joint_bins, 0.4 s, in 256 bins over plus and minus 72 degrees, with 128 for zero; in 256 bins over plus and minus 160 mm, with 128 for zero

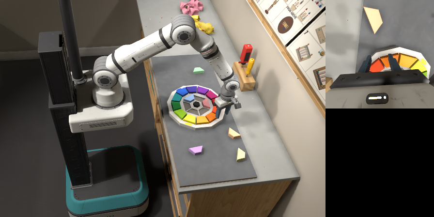R joints 11 48 95 -1 37 61, 625 -112 79, 0 -1 -100, -95 -32 0, 49. Torso joints 524. Base. Camera 26 -1119 1311, 18 65 -74, 98 -20 6

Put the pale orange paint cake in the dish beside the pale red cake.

138 138 109 128 137 95 113 128 128 128 128
